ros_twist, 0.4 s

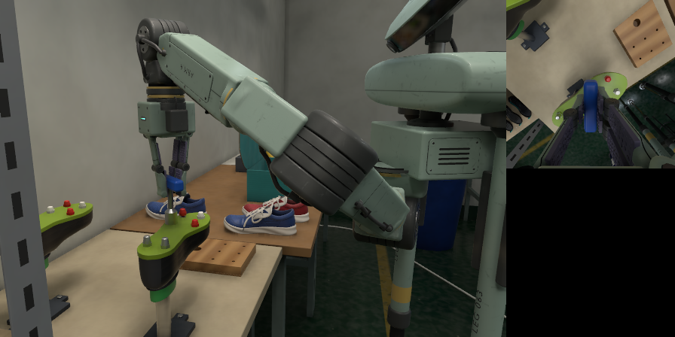R 632 -9 247, 0 0 -100, -85 -52 0, 16. Camera 568 680 420, -12 -97 -21, -99 12 0

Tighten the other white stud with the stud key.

twist: {linear: {x: -0.002, y: 0.001, z: 0.000}, angular: {x: 0.01, y: 0.00, z: -1.96}}
gripper: {position: 0.000}
